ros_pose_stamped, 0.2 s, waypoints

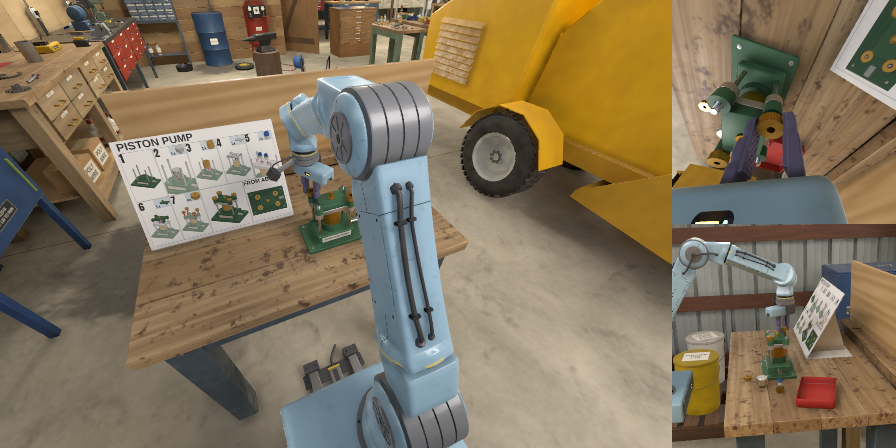R 582 4 153, 0 0 -100, 87 50 0, 26. Base. Camera 16 153 573, 67 -28 -69, -38 -92 0
pose: {position: {x: 0.5818, y: 0.0040, z: 0.1534}, orientation: {x: -0.501, y: -0.865, z: -0.001, w: 0.000}}
gripper: {position: 0.0263}
base: {forward: 0.0000, left: 0.0000, turn_left: 0.000}

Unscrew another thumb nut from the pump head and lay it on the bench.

pose: {position: {x: 0.5782, y: 0.0087, z: 0.1554}, orientation: {x: -0.281, y: -0.960, z: -0.002, w: -0.004}}
gripper: {position: 0.0178}
base: {forward: 0.0006, left: 0.0000, turn_left: 0.000}
